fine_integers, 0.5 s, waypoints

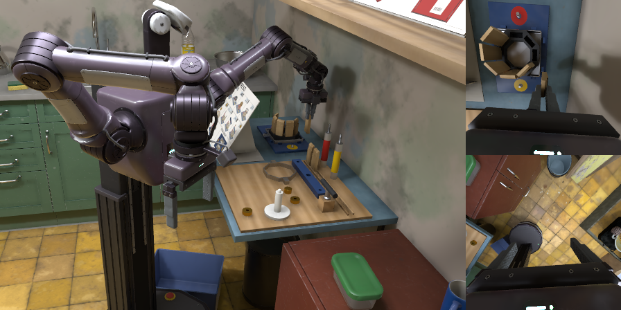R 405 -311 337, 0 0 -100, 0 -100 0, 110. L 228 784 142, -6 6 -100, 72 69 0, 9. Base. Camera 850 -908 842, -45 77 -46, 85 53 5
40509,-31081,33714,-31411,1,27,11000,22767,78420,14160,-12071,-28159,-492,882,0,0,0

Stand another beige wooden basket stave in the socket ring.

40487,-31146,33705,-31409,3,37,11000,14334,82376,14629,-1335,-30509,-46,0,-1,-5,3
